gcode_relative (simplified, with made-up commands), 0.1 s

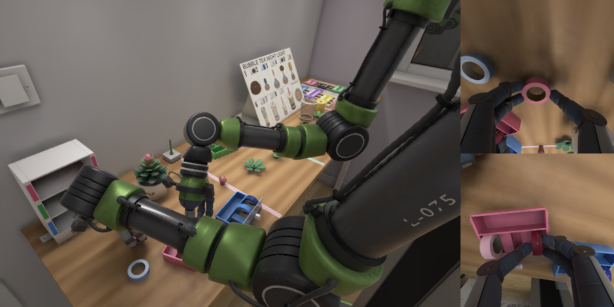R 424 42 849, -10 -2 -100, 0 -100 2, 15, tips 0 -16 145, 12 16 146, -12 15 146. L 575 107 829, -13 -20 -97, 82 -57 1, 38, tips 0 27 145, 12 -28 146, -12 -28 146. Base. Camera 240 413 1354, 24 -78 -58, -95 -32 4

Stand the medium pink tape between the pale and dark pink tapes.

T1 G91 G1 X-0.1 Y-0.1 Z6.9 A0.0 B0.0 C0.0 S20.3
T2 G91 G1 X-0.5 Y2.8 Z5.9 A-2.4 B0.2 C0.0 S23.1
